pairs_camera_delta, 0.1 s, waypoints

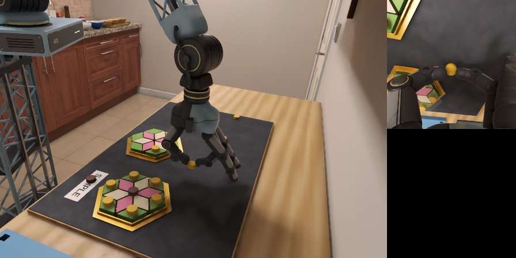R -2 89 725, -5 89 45, 97 15 -19, 15, tips 0 -21 158, 30 112 168, 0 17 160, -30 111 167. Camera 478, 5 -89 -46

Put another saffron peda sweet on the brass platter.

position x=-47 y=-60 z=+98 rotation rx=+0.5 ry=-0.5 rz=-0.2 grip=-15 thumb thumb_x=+0 thumb_y=+2 thumb_z=-1 index index_x=+0 index_y=+4 index_z=-4 middle middle_x=+0 middle_y=-3 middle_z=-1 ring ring_x=+0 ring_y=+0 ring_z=+0
